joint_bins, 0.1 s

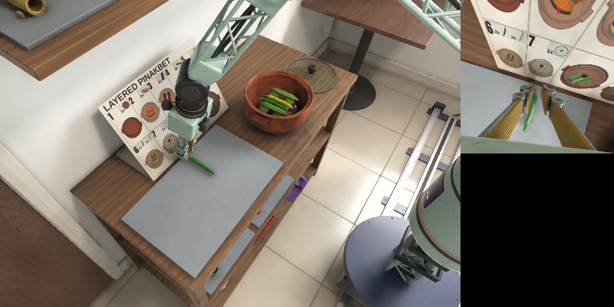R joints -24 54 94 -7 21 21, 865 358 832, 20 4 -98, 17 -99 0, 24. Torso joints 156. Camera 358 786 1703, 35 -47 -81, -81 -59 -1

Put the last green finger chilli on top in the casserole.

128 129 128 128 128 128 35 128
